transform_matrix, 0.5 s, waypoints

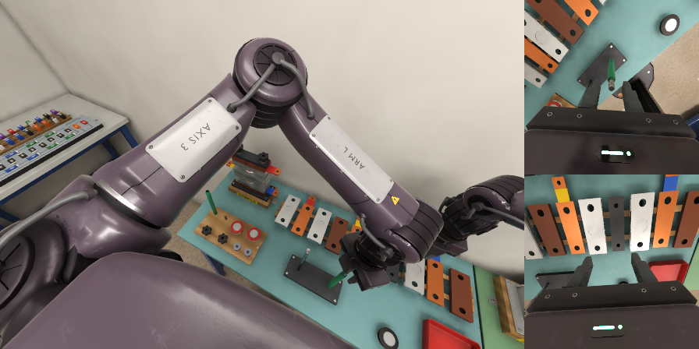R 517 -261 184, 0 0 -100, 0 -100 0, 65. L 349 -98 222, 1 -2 -100, -77 -64 0, 36. Base. Camera 124 34 779, 56 31 -77, 48 -88 0
right matrix: 1.000 0.000 0.000 0.517 0.000 -1.000 0.002 -0.261 0.000 -0.002 -1.000 0.184; gripper: 0.065
left matrix: 0.643 -0.766 0.012 0.349 -0.766 -0.643 -0.018 -0.098 0.021 0.002 -1.000 0.222; gripper: 0.036
base: 0.000 0.000 0.000

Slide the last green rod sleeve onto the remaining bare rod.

right matrix: 1.000 0.000 0.000 0.517 0.000 -1.000 0.000 -0.261 0.000 0.000 -1.000 0.184
left matrix: 0.643 -0.766 0.008 0.350 -0.766 -0.643 -0.012 -0.017 0.014 0.002 -1.000 0.272
